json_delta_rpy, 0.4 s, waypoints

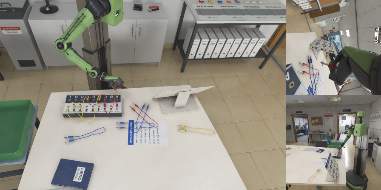R 345 -290 190, 73 -21 -64, 57 71 41, 1, tips 18 34 106, 19 56 108, 7 45 62, -11 43 56. Base. Camera 929 -1110 1358, -27 57 -77, 85 52 8

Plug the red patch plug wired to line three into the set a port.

{"arm": {"position": {"x": -7.9, "y": -15.4, "z": -30.9}, "rotation": {"roll": -23.5, "pitch": -5.7, "yaw": 3.5}, "grip": 0.00, "thumb": {"thumb_x": 1.0, "thumb_y": 10.1, "thumb_z": -5.0}, "index": {"index_x": 2.0, "index_y": -9.0, "index_z": -5.0}, "middle": {"middle_x": 0.0, "middle_y": 0.0, "middle_z": -0.8}, "ring": {"ring_x": 0.0, "ring_y": -0.3, "ring_z": 0.3}}}
